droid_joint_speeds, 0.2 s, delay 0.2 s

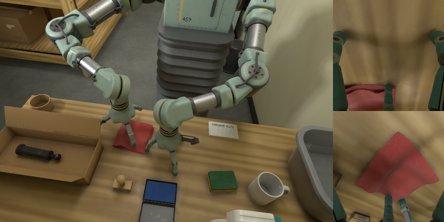R joints 69 45 -89 104 -135 99 112, 451 -236 34, -6 0 -100, -12 99 1, 142, tips 0 -106 132, 92 53 132, -71 41 147. L joints 69 -2 -88 62 -144 103 57, 530 -51 18, 1 5 -100, 91 41 3, 142, tips 0 82 146, 71 -41 147, -71 -41 147. Torso joints 465. Camera 890 -54 676, -66 -3 -75, -12 99 6

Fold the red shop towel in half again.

[-0.01, 0.00, 0.00, -0.02, 0.00, -0.01, 0.00, 0.00, 0.000, 0.000, 0.000, 0.000, 0.000, 0.000, 0.000, 0.000, 0.000, 0.00, 0.00, 0.00, 0.00, 0.00, 0.00, 0.00, 0.00, 0.000, 0.000, 0.000, 0.000, 0.000, 0.000, 0.000, 0.000, 0.000, 0.000]
